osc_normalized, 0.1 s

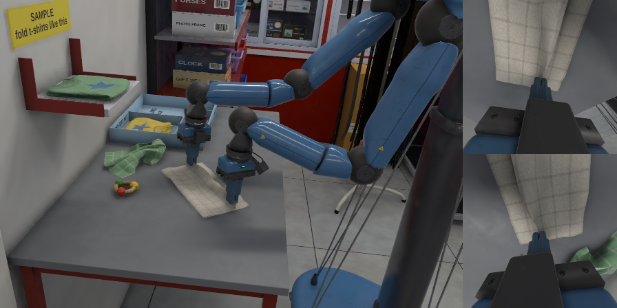R 644 -23 847, 6 4 -100, 81 59 7, 2. L 496 180 847, 5 4 -100, -81 -58 -7, 2. Base. Camera 457 1141 1443, 5 -90 -43, -99 -8 7

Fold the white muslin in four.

[-0.010, -0.009, 0.024, -0.003, 0.013, 0.000, 1.00, -0.008, -0.006, 0.024, -0.003, 0.003, 0.000, 1.00, 0.000, 0.000, 0.000]
